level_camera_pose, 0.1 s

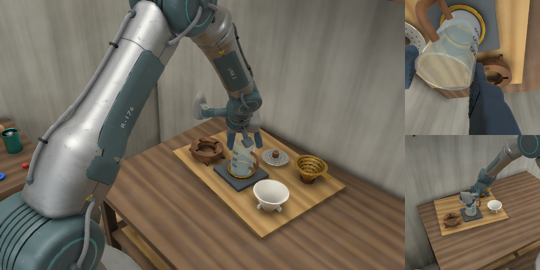R 104 627 881, -2 90 43, -100 0 -5, 71. Base. Camera 757, 1 56 83, 100 -2 0
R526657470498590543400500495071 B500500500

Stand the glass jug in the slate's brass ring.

R526657470498590543400500495061
